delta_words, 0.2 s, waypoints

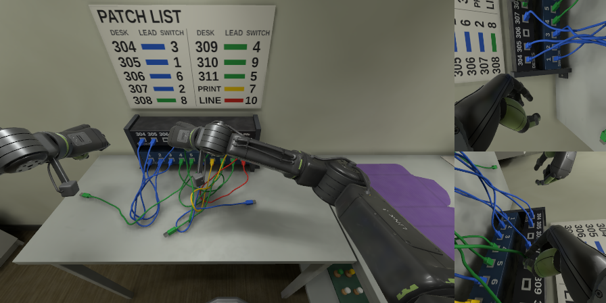R -142 366 452, -6 70 71, -97 -20 12, 0, tips 15 39 124, 17 53 125, 7 45 63, -10 43 56, -22 42 51. L -409 346 388, -55 71 44, -62 1 -78, 16, tips 15 -25 124, 15 -69 125, 6 -43 74, -10 -40 66, -22 -39 59. Base. Head 0 42. Camera 1352, 0 66 75, 100 0 0

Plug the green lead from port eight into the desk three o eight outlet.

R right 1 up 1 away 2 tipaway 1 cw 1 open 1t503515494i502487493m500499502r500500502l500500502 L down 1 away 2 tipaway 0 close 1t500500500i500500500m500500500r500500500l500500500 B500500500
